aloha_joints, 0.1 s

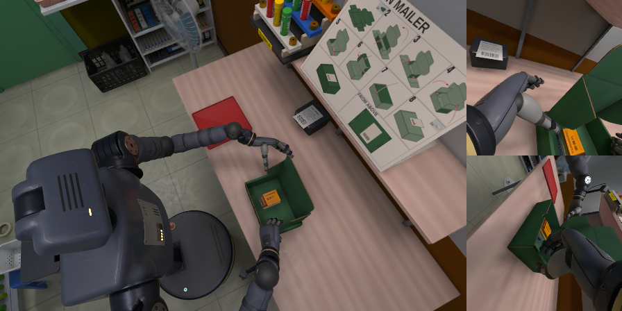R joints 16 42 -36 119 56 -52 -59, 473 -109 929, 56 7 -83, -3 100 7, 27, tips 15 24 124, 21 66 126, 4 67 125, -13 66 121, -28 69 109. L joints 11 25 -10 99 61 -45 37, 579 141 971, 16 -87 -47, -98 -19 1, 96, tips 15 12 123, 21 -105 124, 4 -106 125, -13 -107 122, -28 -103 103. Torso joints 778. Base. Camera 353 -186 1926, 6 40 -91, 95 -31 -7
[0.194, 0.440, -0.183, 1.736, 1.070, -0.782, 0.648, 1.00, 0.015, 0.012, 0.123, 0.021, -0.105, 0.124, 0.004, -0.106, 0.125, -0.013, -0.107, 0.122, -0.028, -0.103, 0.103, 0.286, 0.733, -0.624, 2.068, 0.971, -0.901, -1.029, 0.28, 0.015, 0.024, 0.124, 0.021, 0.066, 0.126, 0.004, 0.067, 0.125, -0.013, 0.066, 0.121, -0.028, 0.069, 0.109, 0.778, 0.000, 0.000, 0.000]

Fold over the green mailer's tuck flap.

[0.195, 0.439, -0.183, 1.732, 1.072, -0.781, 0.645, 1.00, 0.015, 0.012, 0.123, 0.021, -0.106, 0.124, 0.004, -0.106, 0.125, -0.012, -0.106, 0.122, -0.028, -0.104, 0.102, 0.405, 0.727, -0.577, 2.118, 1.132, -1.156, -0.740, 0.28, 0.015, 0.026, 0.124, 0.021, 0.067, 0.125, 0.004, 0.068, 0.125, -0.013, 0.068, 0.121, -0.027, 0.070, 0.109, 0.778, 0.000, 0.000, 0.000]
